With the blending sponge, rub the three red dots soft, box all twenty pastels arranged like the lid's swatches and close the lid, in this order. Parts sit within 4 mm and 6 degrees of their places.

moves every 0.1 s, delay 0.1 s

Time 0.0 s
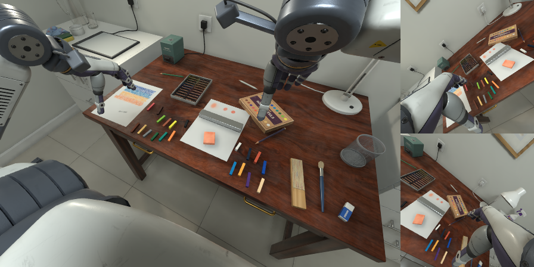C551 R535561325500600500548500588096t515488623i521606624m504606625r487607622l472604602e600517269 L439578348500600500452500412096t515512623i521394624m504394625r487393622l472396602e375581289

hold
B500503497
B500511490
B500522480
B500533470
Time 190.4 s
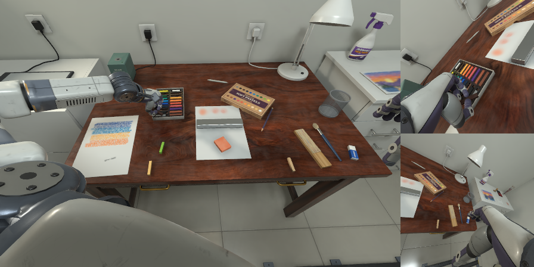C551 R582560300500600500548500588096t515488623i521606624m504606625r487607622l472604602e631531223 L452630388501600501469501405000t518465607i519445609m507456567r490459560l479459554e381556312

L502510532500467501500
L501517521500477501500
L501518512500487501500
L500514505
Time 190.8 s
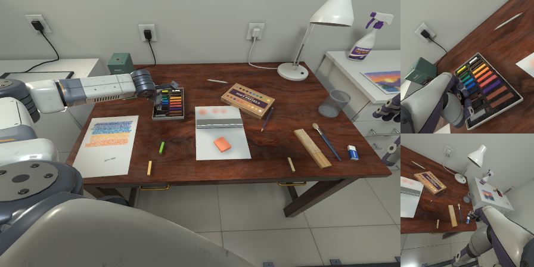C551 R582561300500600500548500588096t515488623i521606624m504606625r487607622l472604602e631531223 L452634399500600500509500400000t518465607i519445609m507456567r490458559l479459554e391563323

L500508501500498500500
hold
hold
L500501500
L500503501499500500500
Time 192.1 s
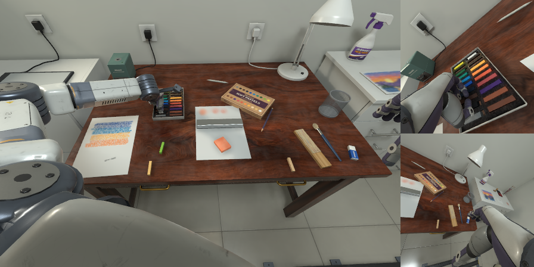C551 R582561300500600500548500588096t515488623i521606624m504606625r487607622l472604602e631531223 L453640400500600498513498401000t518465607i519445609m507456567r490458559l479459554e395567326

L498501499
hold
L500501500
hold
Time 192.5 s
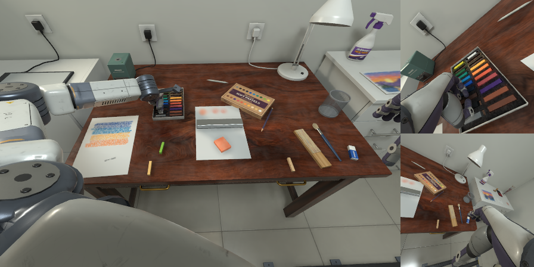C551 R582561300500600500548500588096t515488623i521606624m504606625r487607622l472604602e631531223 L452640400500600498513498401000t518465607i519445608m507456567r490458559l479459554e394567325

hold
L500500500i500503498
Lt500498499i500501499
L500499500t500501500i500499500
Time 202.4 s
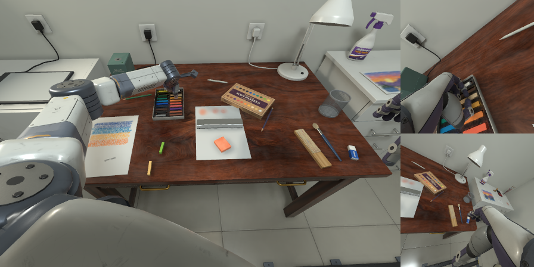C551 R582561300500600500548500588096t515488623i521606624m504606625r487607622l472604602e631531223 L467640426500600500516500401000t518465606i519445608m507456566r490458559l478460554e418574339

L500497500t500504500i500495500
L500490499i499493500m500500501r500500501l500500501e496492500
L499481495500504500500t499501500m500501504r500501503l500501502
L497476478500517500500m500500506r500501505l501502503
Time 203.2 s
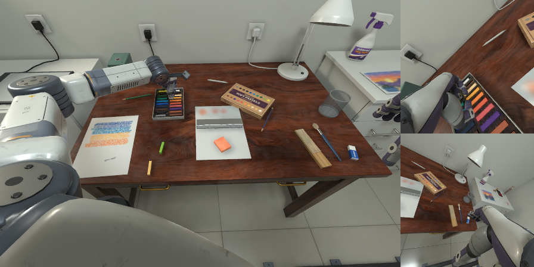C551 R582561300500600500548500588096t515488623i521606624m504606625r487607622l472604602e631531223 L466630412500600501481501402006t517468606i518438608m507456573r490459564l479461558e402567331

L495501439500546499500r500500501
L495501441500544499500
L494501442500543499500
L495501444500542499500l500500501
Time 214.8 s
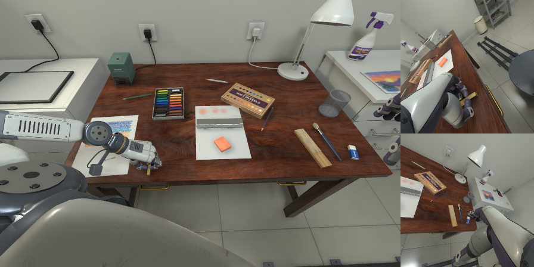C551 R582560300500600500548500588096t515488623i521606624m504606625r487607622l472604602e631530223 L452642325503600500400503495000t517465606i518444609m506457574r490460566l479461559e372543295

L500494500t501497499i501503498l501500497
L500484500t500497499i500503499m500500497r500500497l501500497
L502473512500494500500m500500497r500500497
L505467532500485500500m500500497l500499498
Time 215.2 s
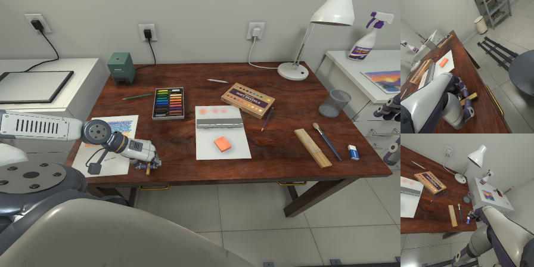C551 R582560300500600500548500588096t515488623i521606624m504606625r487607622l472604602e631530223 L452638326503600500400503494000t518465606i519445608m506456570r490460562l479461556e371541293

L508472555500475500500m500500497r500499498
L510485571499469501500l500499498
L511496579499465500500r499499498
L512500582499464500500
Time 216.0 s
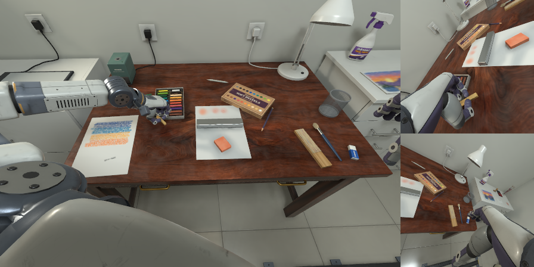C551 R582560300500600500548500588096t515488623i521606624m504606625r487607622l472604602e631530223 L459629377502600500434501425000t518465606i519445608m506456567r490459559l479459553e380555311

L511501580501464502500
L511500579501465502500
L511503573500467501500
L510507563500472501500
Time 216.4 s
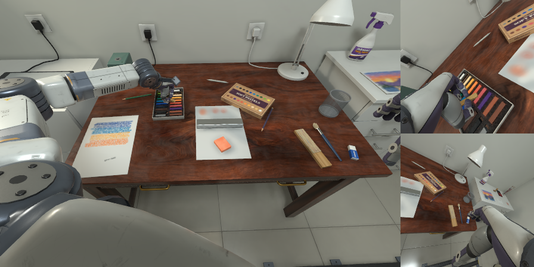C551 R582560300500600500548500588096t515488623i521606624m504606625r487607622l472604602e631530223 L464629413501600500484500401000t518465606i519445608m506456567r490459559l479459553e404568333

L507513547500479501500
L504518528501487502500
L502518513501493501500
L501513504
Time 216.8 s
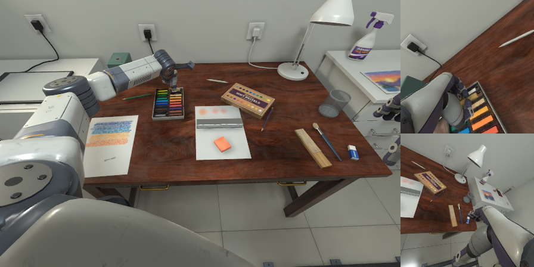C551 R582560300500600500548500588096t515488623i521606624m504606625r487607622l472604602e631530223 L466633429501600500510499400000t518465606i519445608m506456567r490459559l479459553e418573339

L500507501
hold
hold
hold
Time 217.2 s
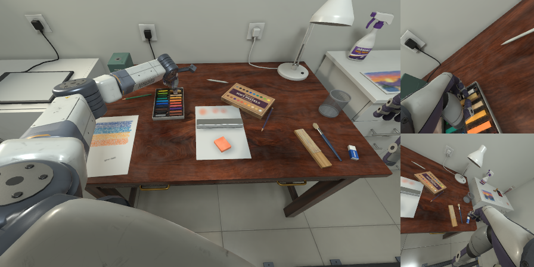C551 R582560300500600500548500588096t515488623i521606624m504606625r487607622l472604602e631530223 L466637431500600500512500401000t518465606i519445608m506456567r490459559l479459553e420574340

L500503501499501500500
L500506502497501500500
L500506503
L501504502
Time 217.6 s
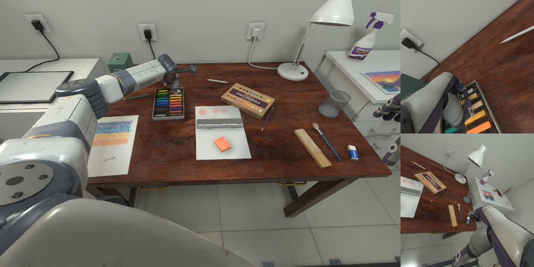C551 R582560300500600500548500588096t515488623i521606624m504606625r487607622l472604602e631531223 L467638431500600498511498401000t518465606i519445608m506456567r490459559l479459553e422575340

L501503500
L501502498
L501502500
L500502502
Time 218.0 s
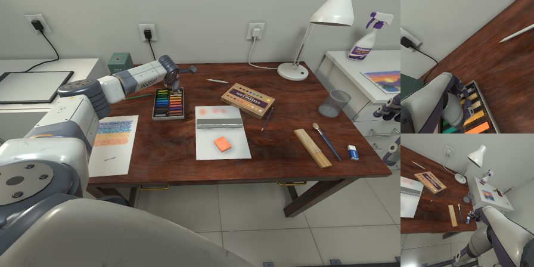C551 R582560300500600500548500588096t515488623i521606624m504606625r487607622l472604602e631531223 L467640431500600498511498401000t517465606i519445608m506456567r490459559l479459553e423575340

L499501501
L497500499
L498500499
L500501500
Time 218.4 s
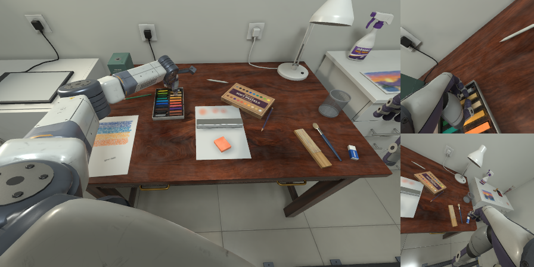C551 R582560300500600500548500588096t515488623i521606624m504606625r487607622l472604602e631530223 L466640431500600498511498401000t517465606i519445608m506456567r490459559l479459553e422575340

hold
L501500500
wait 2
L500499500t500498499i500501499
L500498500t500499500i500501500
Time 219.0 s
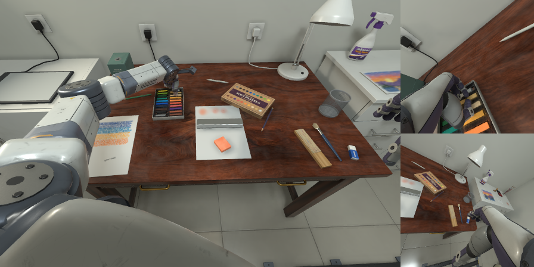C551 R582560300500600500548500588096t515488623i521606624m504606625r487607622l472604602e631530223 L466640431500600498511498401000t517465606i519445608m506456567r490459559l479459553e423575340

Lt500502500i500498500
L500497500t500505500i499495500
L499489499i499494500e496492501
L497479494t500501500i499495500m500500502r500500502l500500502
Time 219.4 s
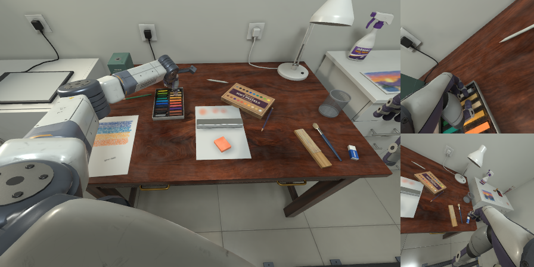C551 R582560300500600500548500588096t515488623i521606624m504606625r487607622l472604602e631530223 L466638431500600498511498401006t517469606i518441608m506456567r490459559l479459553e422574340

L488470476m500500505r500500504l500500503
L479468456500501500500t500498500i500499500m500500505
L471470440501501500500m500500505r500499503l500500503
L468477433501501500500m500500502r500500502
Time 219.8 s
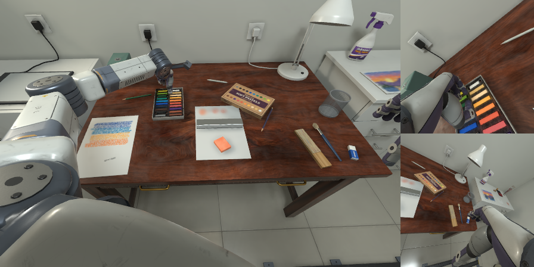C551 R582561300500600500548501588096t515488623i521606624m504606625r487607622l472604602e631531223 L461627420500600499510499401006t517468606i518438608m506457572r490459563l478459556e410570336

L468481431m500500502r500500502
L470484435500501500500
L475487446r500501501l500501501
L481490458499501500500r500501501
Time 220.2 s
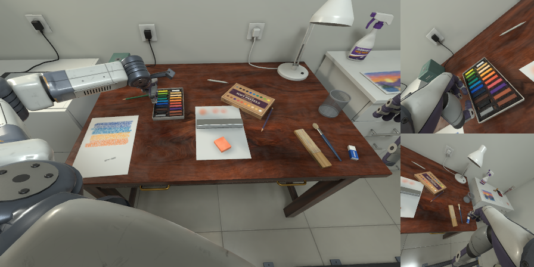C551 R582561300500600500548501588096t515488623i521606624m504606625r487607622l472604602e631531223 L449620393500600501509501400005t517468606i518438608m506457574r490459565l478459558e387560320

L489494475
L494497487r500500501l501500501
Ll501500501
hold
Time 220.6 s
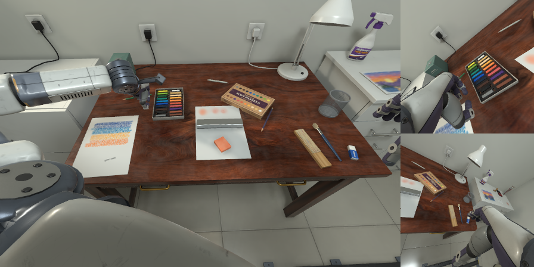C551 R582561300500600500548500588096t515488623i521606624m504606625r487607622l472604602e631531223 L444617384500600500509500400005t517468606i518438608m506457574r490460566l478460559e380554311

hold
L500500500
Lt512494502i499495503m500498504r500501501
Lt534479500i498464510m498489532r500500517l500501506
Lt545462489i503435501m496446551r496473548l497493529
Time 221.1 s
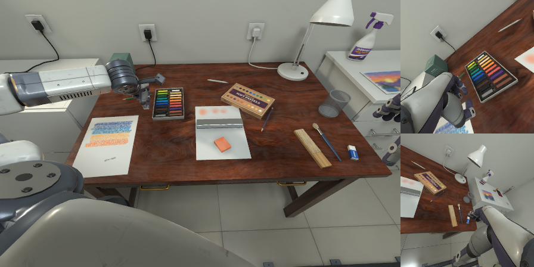C551 R582561300500600500548500588096t515488623i521606624m504606625r487607622l472604602e631531223 L444617384500600500509500400005t524465608i517435610m506456577r490460567l479461560e380554311

Lt536449475i508431487m497402529r493421546l488459544
Lt509448467i508454480m500402495r493402516l480423523
Lt494463474i507481486l481429499
Lt488480485i504494493l494459485
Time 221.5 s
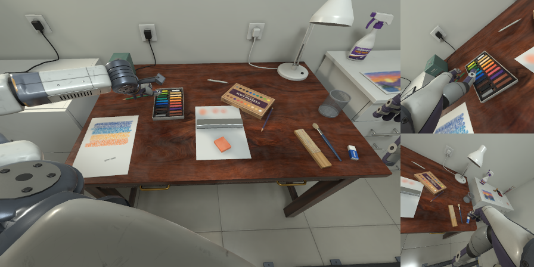C551 R582561300500600500548500588096t515488623i521606624m504606625r487607622l472604602e631531223 L444617384500600500509500400035t567409582i524360601m503357612r483376614l462405604e380554311

Lt493493496m501495495r500490491l500485488
Lt496497499r500493493l502493493
Rt517509502i501507497m500503500r500501500 Lt498499501i500499499r500494494l501495495
Rt548539497i502520490m500516497r499508497l499502499 Lt498500501
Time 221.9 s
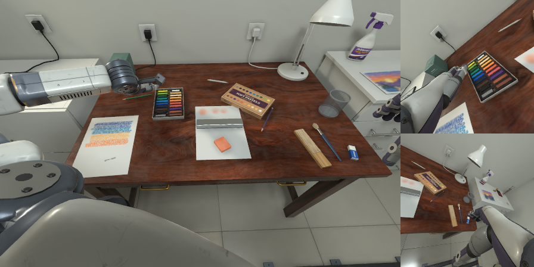C551 R582561300500600500548500588096t515488623i521606624m504606625r487607622l472604602e631531223 L444617384500600500509500400029t557396573i527357597m505346602r483357599l460379586e380554311

Rt559569479i504529482m500529491r498521491l496506496 Lt501501501
Rt538588459i505531476m500538481r497526486l492512490 Lt500500501
Rt500580455m500530481r496527481l490514487
Rt483551468m501515488l492513486
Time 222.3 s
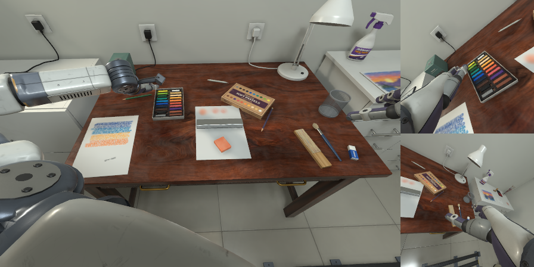C551 R582561300500600500548500588049t578579588i526638603m504647609r484634608l465614596e631531223 L444617384500600500509500400030t557396574i527357596m505346602r483355597l460377585e380554311

Rt480525484m501507493r498510491l495509490 Lt501500500
Rt489507498i500504496r499504495 Lt500500499
Rt493503501 Lt500500499 B501499500
Lt497499500 B505492500
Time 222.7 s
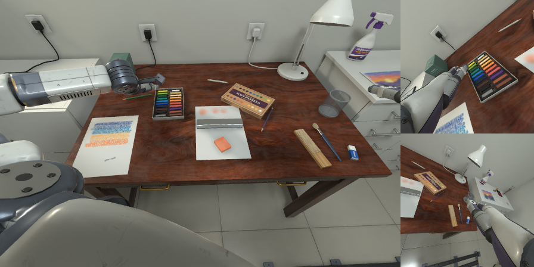C551 R582561300500600500548500588030t558603574i526642599m505653602r482644598l461620589e631531223 L444617384500600500509500400030t558397574i527357596m505346602r483355597l460377585e380554311

Lt494498501 B512478500
Rt499501499i500501498r500501500 Lt496499501 B520465501
Rt501500499i500501499 Lt501500500 B524460501
Ri500500499 B522463501
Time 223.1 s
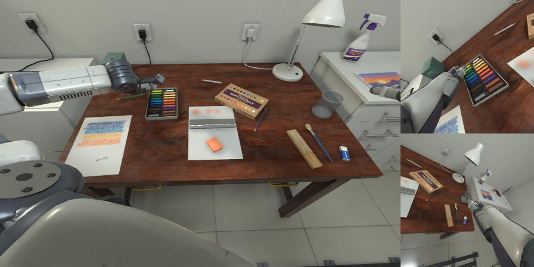C551 R582560300500600500548500588030t555604575i526644597m505653602r482645597l461621588e629531223 L445618384500600500509500400029t553395575i527357596m505346602r483355597l460377585e378554311

B515473501
Rt500500499
Lt501500500
hold
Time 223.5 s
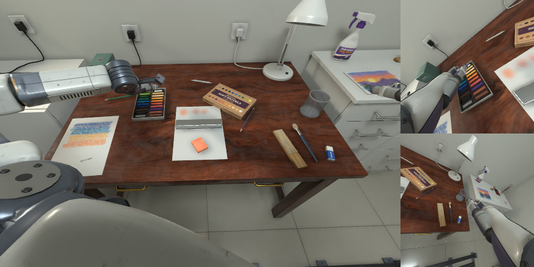C551 R582561300499600500548501588030t556604574i526643596m505653602r482645597l461621588e630531223 L444617384499600500509500400030t556396574i527357596m505346602r483355597l460377585e379554311

Lt501501500
Lt499500500
hold
hold
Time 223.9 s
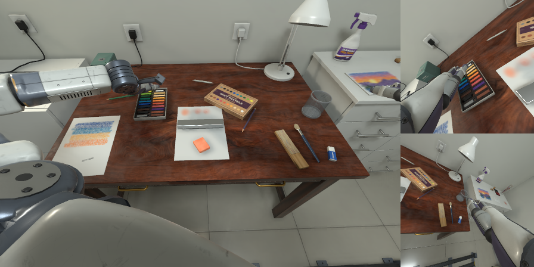C551 R582561300500600500548500588030t556604574i526643596m505653602r482645597l461621588e631531223 L444617384500600500509500400031t557397574i527357596m505346602r483355597l460377585e379554311

Lt497499500
Lt501500500
Lt501500500
Lt501500500
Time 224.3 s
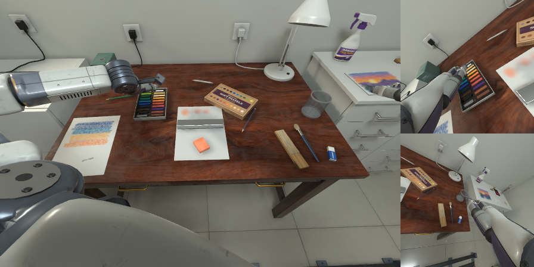C551 R582561300500600500548500588030t556604574i526643596m505653602r482645597l461621588e631531223 L444618384500600500509500400030t556396574i527357596m505346602r483355597l460377585e380554311

R496503504501502503500l500502497 L504499500498499497500
R490509510502506507500 L511497500496498493500t501501500
R481519522504514515500 L524495499491495486500
R471530535507521523500l499502497 L537493498486493479500t499500500
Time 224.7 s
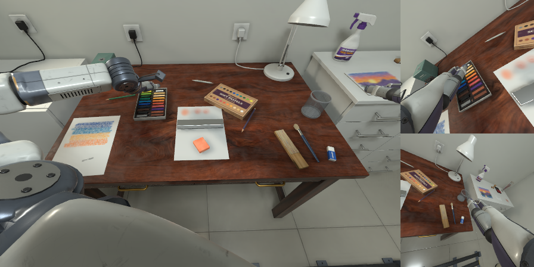C551 R579563303494600502553502585030t556604574i526643596m505653602r482645597l461621588e631531225 L448617384506600496510496401030t556396574i527357596m505346602r483355597l460377585e380554312

R462538544509527530500 L547491498483491473500
R457542547510529532500 L551490498481490470500
R455544547511530533500 L553490497480489469500
R454544546511530534500 L553491496480489469500
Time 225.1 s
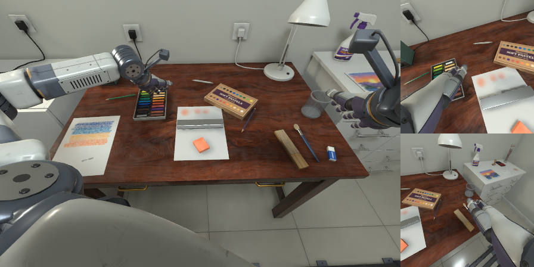C551 R560580323456586526578522558030t556604574i527643596m505654602r482645597l460621588e627544244 L471612381548584474516463409030t555396574i527357596m505346602r483355597l460377585e386559318

R453545546511531535500 L554492495480489468500
R454544546511531534500 L553493495480489469500
R453545548511531533500 L549496507482490472500
R454544550510529532500e457560534 L541501525486492478500e526521520
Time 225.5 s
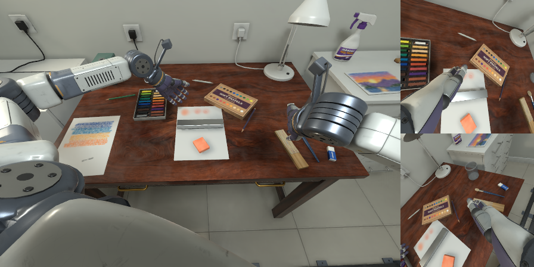C551 R543594341441558556580550533030t556604574i526643596m505654602r482645597l460621588e620560257 L491608379579551466508437423030t555396574i527357596m505346602r483355597l460377585e390563322

R463539557508524526500e455549531 L529506544491495485500
R480531566506516517500 L517510555496497493500
R496523574503508508500 L513512559
R509518576501503503500 L514512558
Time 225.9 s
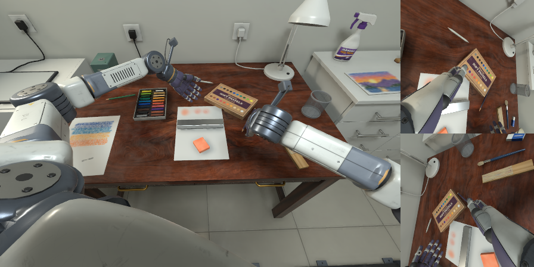C551 R531608366445533577568571517030t556604574i526643596m505654602r482645597l460621588e602579270 L502610398588532466500428431030t555396574i527357596m505346602r483355597l460377585e403572331

R519513568 L519511550
R527510557 L522509542
R528507543 L522507531
R523504530 L517504522
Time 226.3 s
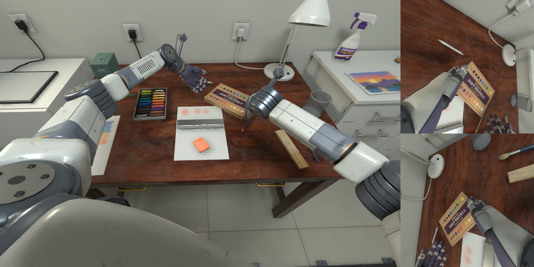C551 R539615393445532577567573517030t556604574i526643596m505654602r482645597l460621588e588578280 L511614418588532466500428431030t555396574i527357596m505346602r483355597l460377585e431577342

R516501518 L510503514
R509499510 L505501508
R505500504
hold
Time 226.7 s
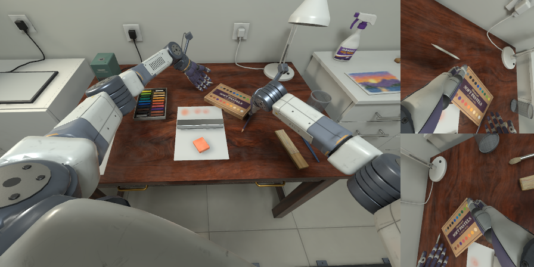C551 R543615398446532577567572517030t556604574i526643596m505654602r482645597l460621588e586577282 L514615422588533467500428431030t555396574i527357596m505346602r483355597l460377585e438576344

hold
hold
R498503503 L505504497
R495506505500501500500 L511507494
R493507506 L512508493500501500500
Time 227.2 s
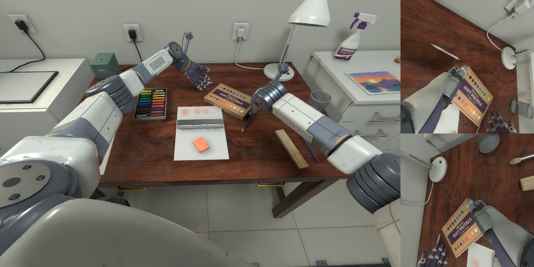C551 R543615399446533578567572517030t556604574i526643596m505654602r482645597l460621588e585577282 L514616422588533467501428430030t555396574i527357596m505346602r483355597l460377585e439576344

R494507505 L508507495
R494506504 L506506495
R496505503e494496504 L505505496
R495503504e494493505 L504504496
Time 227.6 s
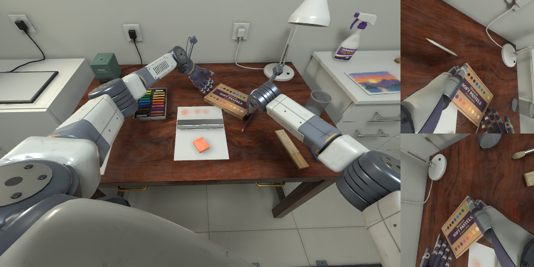C551 R541618401446533578567572516030t556604574i526643596m505654602r482645597l460621588e581578284 L518619419588533466500428430030t555396574i527357596m505346602r483355597l460377585e439578343

R495502504e494493505 L504502497
R494501504e493496505 L505501496m499501501
R494501505m499499501l500501498 L507501495e498498500
R494500504 Lr499502503
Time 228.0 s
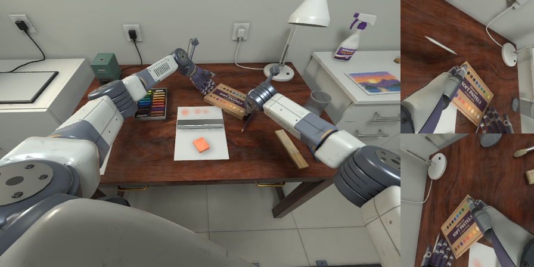C551 R540619402447533578568572516031t556604574i526643596m505655601r482646596l460623586e579576286 L520619418588534467501429430031t555396574i527357596m505345600r483353595l461376584e439579343

Rm499498502l500501498 Lm498503503r499503504l499502502
Rm499497503r500498502
Rm499497504r500497502l499500499 Lr499504505l499502503
R496500502m499496504l499500499 Lm499504504r499504505l500502503
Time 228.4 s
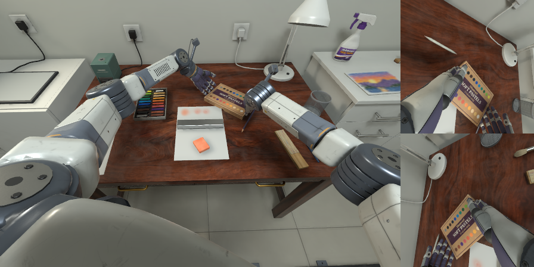C551 R539619402448535578569571515031t556604574i526643596m505655600r483647595l461624584e578575286 L520620418588535467502429429031t555396574i527357596m505345599r482353595l460376584e438578343

R496497502m499496505r500497503l499499499 L504498497r499505505l500503503
R495493502r500496505l499500498 L504494496l500501502
R491487499502496502500m499496505r500495505l499500498 L498488492498498498500m499504504l500502502
R483483494502492502500m499495505r500497503l499501496 L488484484498494498500m499503504l500502503
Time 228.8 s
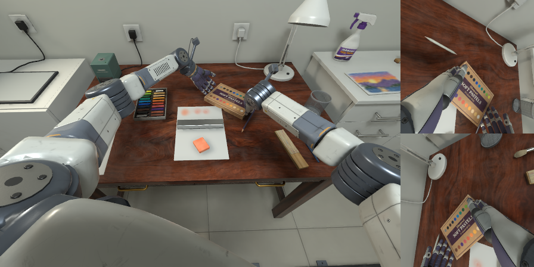C551 R539619402448535578569571514031t556604574i526643596m504655600r482646595l460624584e578575286 L520619418588535467502429429030t555396574i527357596m504345600r482354596l460377584e437577343

R474481488502487502500m499495505r500497503 L476483474498489498500m499503504r500505505
R466483484502484502500m500495506r500499502l499502494 L467484467499486497500r500505505l501502502
R463486483502482502500m500495506r500499502l500500499 L463487463499484497500m500504505
R462490483501481502500m500494507r500498503l501499503 L464490463498484497500m500504505r501505505l501502502
